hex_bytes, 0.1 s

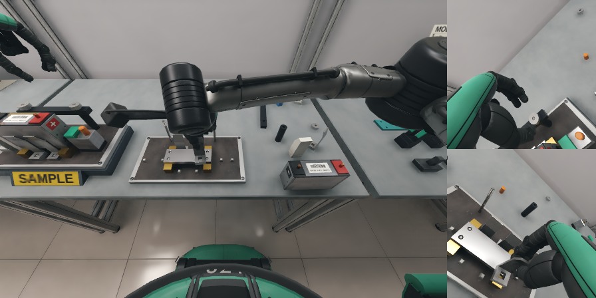R -68 300 253, 1 100 0, -11 0 99, 0, tips 16 38 124, 24 52 126, 6 53 125, -10 43 56, -22 42 51. L -436 161 359, 0 100 0, -17 0 -98, 36, tips 15 -21 124, 24 -72 125, 7 -72 126, -10 -40 66, -22 -39 59. Base. Head 0 45. Camera 436, 0 79 61, 100 0 0

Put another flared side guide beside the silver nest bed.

83D7F18257ED80487AFFF8008008008008008008008008008008008008008008008008008008008008009E4800800800800800800800800800800800800800800800800800800800800
